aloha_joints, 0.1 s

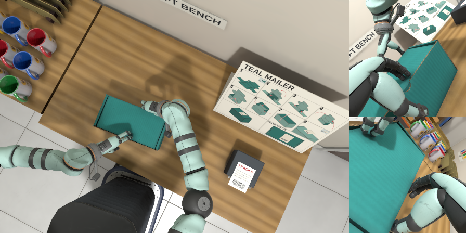R joints 66 27 -57 54 114 -70 -41, 575 -53 106, 5 -1 -100, 9 100 0, 59, tips 13 4 105, 17 75 106, 3 75 106. L joints 42 43 -65 120 26 -60 78, 416 19 115, 18 -27 -95, -81 50 -30, 61, tips 13 -3 104, 18 -76 105, 3 -78 105. Torso joints 297. Base. Camera 478 -181 1090, 10 4 -99, 31 -95 -1
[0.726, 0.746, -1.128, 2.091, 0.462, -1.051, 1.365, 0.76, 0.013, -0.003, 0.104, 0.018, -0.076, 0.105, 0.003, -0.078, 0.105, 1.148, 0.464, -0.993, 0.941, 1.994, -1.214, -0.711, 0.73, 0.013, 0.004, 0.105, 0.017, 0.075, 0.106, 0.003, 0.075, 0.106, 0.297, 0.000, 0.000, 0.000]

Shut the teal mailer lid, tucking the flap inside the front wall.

[0.746, 0.757, -1.123, 2.101, 0.509, -1.069, 1.364, 0.58, 0.013, -0.008, 0.104, 0.018, -0.067, 0.105, 0.003, -0.066, 0.105, 1.167, 0.469, -0.984, 0.931, 2.010, -1.240, -0.707, 0.50, 0.013, 0.015, 0.105, 0.017, 0.064, 0.106, 0.003, 0.063, 0.106, 0.297, 0.000, 0.000, 0.000]
